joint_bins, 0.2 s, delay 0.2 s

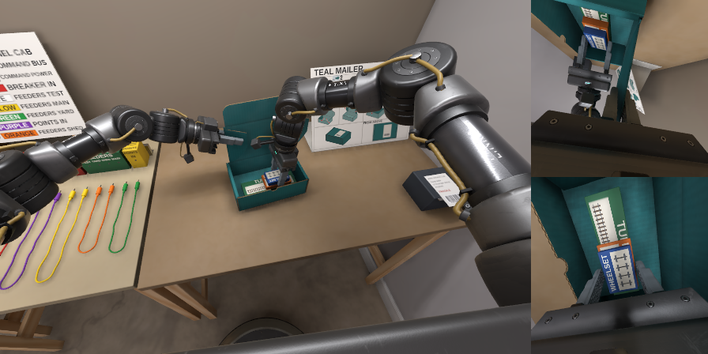R joints 95 10 -119 74 -58 16 -124, 592 -101 49, -2 12 -99, 98 21 0, 57. L joints 73 28 -79 77 -34 21 60, 648 18 166, 15 -90 -42, 99 17 0, 9. Torso joints 779. Base. Camera 126 -8 610, 63 -7 -77, -11 -99 0

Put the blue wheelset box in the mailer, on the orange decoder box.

136 131 131 136 123 130 132 148 128 128 128 128 128 128 128 10 128 128 128 128
